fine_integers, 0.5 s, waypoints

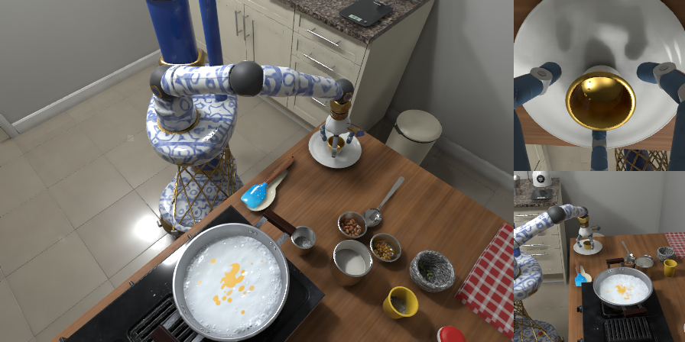R 123 594 37, 4 10 -99, 27 -96 -9, 85, tips 0 -51 146, 44 25 146, -44 25 147. Camera 902 328 965, -58 -3 -82, -2 100 -2
12321,59370,3739,-30144,-4189,-860,8509,0,-5087,14638,4358,2520,14640,-4371,2514,14671

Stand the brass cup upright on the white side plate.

12357,58832,10342,-28961,-4005,-1282,9990,0,-5798,14631,5017,2872,14627,-5042,2871,14659
